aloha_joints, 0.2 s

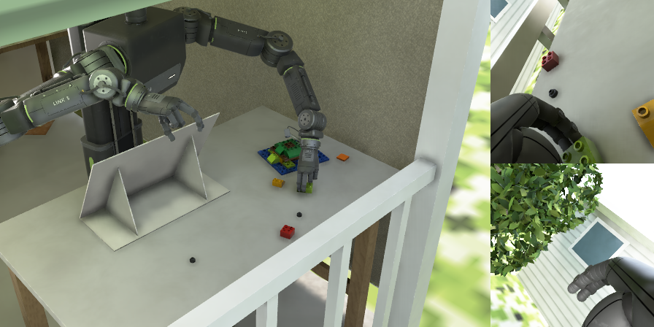R joints 127 98 -103 128 79 -48 23, 468 -342 414, 48 13 -87, 84 22 50, 69, tips 13 -1 104, 20 80 105, 5 80 105, -8 34 55, -18 33 50. L joints 74 35 -108 72 118 -31 -52, 560 120 20, 0 0 -100, -36 93 0, 26, tips 13 -20 104, 20 -58 105, 6 -59 105, -8 -34 49, -18 -34 45. Torso joints 762. Base. Camera 1177 -1262 1077, -43 72 -55, 86 51 0
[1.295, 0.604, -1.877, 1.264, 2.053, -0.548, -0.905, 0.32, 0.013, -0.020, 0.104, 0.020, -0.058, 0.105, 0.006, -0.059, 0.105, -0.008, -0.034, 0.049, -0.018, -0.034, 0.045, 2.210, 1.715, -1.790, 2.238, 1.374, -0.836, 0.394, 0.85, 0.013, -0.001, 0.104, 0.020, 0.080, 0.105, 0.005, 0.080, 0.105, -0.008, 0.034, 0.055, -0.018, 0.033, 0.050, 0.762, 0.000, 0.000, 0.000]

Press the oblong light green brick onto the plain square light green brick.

[1.358, 0.637, -1.893, 1.333, 2.031, -0.565, -0.842, 0.14, 0.015, -0.048, 0.093, 0.018, -0.042, 0.100, 0.005, -0.045, 0.099, -0.008, -0.035, 0.048, -0.018, -0.034, 0.044, 2.210, 1.717, -1.790, 2.240, 1.373, -0.835, 0.394, 0.85, 0.013, -0.001, 0.104, 0.020, 0.080, 0.105, 0.005, 0.081, 0.106, -0.008, 0.034, 0.055, -0.018, 0.033, 0.050, 0.763, 0.000, 0.000, 0.000]
